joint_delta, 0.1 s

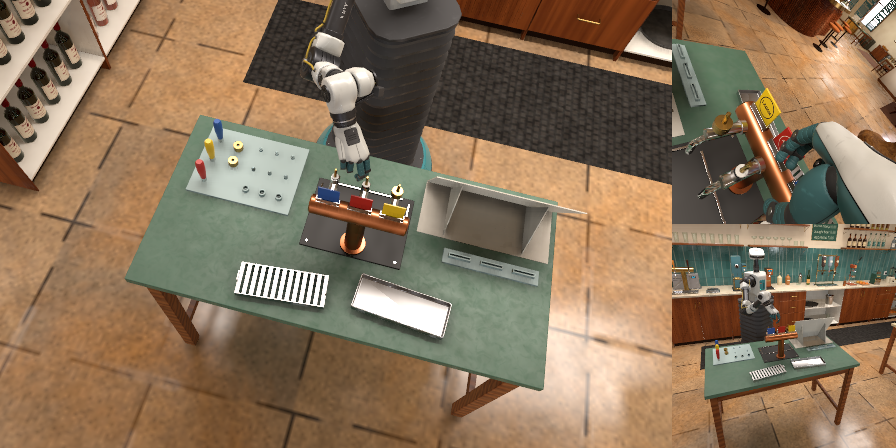R joints 35 34 100 36 -95 5, 545 -398 310, 1 3 -100, 100 3 1, 43, tips 15 18 124, 24 76 125, 6 75 125, -10 41 66, -22 39 59. Torso joints 437. Base. Camera 1254 -804 1552, -40 21 -89, 36 93 6

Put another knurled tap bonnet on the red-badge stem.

R415643507656604506499t500500500i500500500m500500500l500500500 B500500500
